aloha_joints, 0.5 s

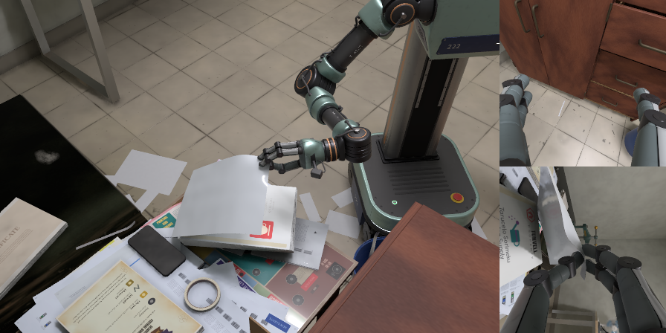R joints -2 40 112 -45 -102 77, 413 -621 826, 6 -99 -11, 1 -11 99, 0, tips 0 -7 147, 12 6 147, -12 6 148. L joints 8 23 103 48 -54 70, 627 252 716, 77 -40 -50, -42 -91 8, 126, tips 0 75 145, 12 -74 147, -12 -74 147. Torso joints 491. Camera 1252 -683 1760, -66 2 -75, 6 100 -3
[0.135, 0.400, 1.803, 0.833, -0.943, 1.218, 1.00, 0.000, 0.075, 0.145, 0.012, -0.074, 0.147, -0.012, -0.074, 0.147, -0.035, 0.705, 1.947, -0.782, -1.780, 1.338, 0.00, 0.000, -0.007, 0.147, 0.012, 0.006, 0.147, -0.012, 0.006, 0.148, 0.491]

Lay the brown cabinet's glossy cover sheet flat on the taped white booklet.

[0.135, 0.400, 1.802, 0.834, -0.942, 1.217, 1.00, 0.000, 0.075, 0.145, 0.012, -0.074, 0.147, -0.012, -0.074, 0.147, -0.139, 0.466, 1.930, -0.955, -1.701, 1.409, 0.00, 0.000, 0.005, 0.141, 0.012, -0.002, 0.143, -0.012, -0.004, 0.143, 0.491]
